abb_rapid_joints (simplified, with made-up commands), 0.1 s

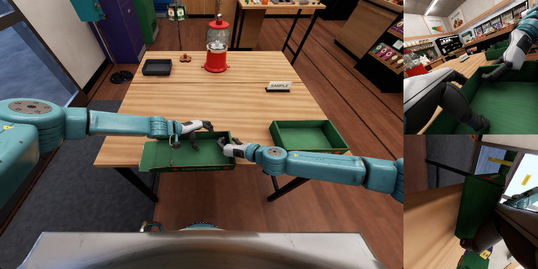R joints 53 49 -93 110 -20 -24 3, 474 -117 894, 88 2 -47, -10 99 -14, 28, tips 15 26 124, 22 68 125, 4 68 125. L joints 78 26 -116 84 46 0 59, 481 -11 890, -10 -46 -88, -72 65 -26, 90, tips 17 4 123, 21 -95 127, 4 -106 125. Torso joints 377. Base. Head 0 54. Camera 117 1 1424, 59 0 -81, 0 -100 0
T_ROB_R: MoveAbsJ [53.0,49.3,-93.3,110.0,-20.2,-24.2,2.6], v10, fine, tool0;
T_ROB_R: g_MoveTo 27.6;
T_ROB_R: Set_thumb [15.2,25.5,123.9];
T_ROB_R: Set_index [21.6,68.0,125.4];
T_ROB_R: Set_middle [4.2,68.2,125.1];
T_ROB_L: MoveAbsJ [78.3,26.3,-115.7,83.9,45.8,0.3,59.3], v10, fine, tool0;
T_ROB_L: g_MoveTo 90.0;
T_ROB_L: Set_thumb [16.9,4.2,123.4];
T_ROB_L: Set_index [20.8,-95.4,126.6];
T_ROB_L: Set_middle [3.9,-106.1,125.1];
Set_torso [376.7];
Set_base [0.0,0.0,0.0];
Set_head [0.0,53.8];

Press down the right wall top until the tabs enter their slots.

T_ROB_R: MoveAbsJ [49.6,49.1,-90.8,108.7,-25.1,-23.3,3.7], v150, fine, tool0;
T_ROB_R: g_MoveTo 27.7;
T_ROB_R: Set_thumb [14.7,24.9,123.7];
T_ROB_R: Set_index [21.3,67.7,125.8];
T_ROB_R: Set_middle [4.6,68.8,124.9];
T_ROB_L: MoveAbsJ [76.1,26.5,-114.5,82.9,44.5,1.0,58.0], v100, fine, tool0;
T_ROB_L: g_MoveTo 90.3;
T_ROB_L: Set_thumb [9.8,5.5,122.3];
T_ROB_L: Set_index [21.5,-92.8,127.1];
T_ROB_L: Set_middle [3.5,-106.2,125.0];
Set_torso [375.9];
Set_base [-0.1,0.1,0.0];
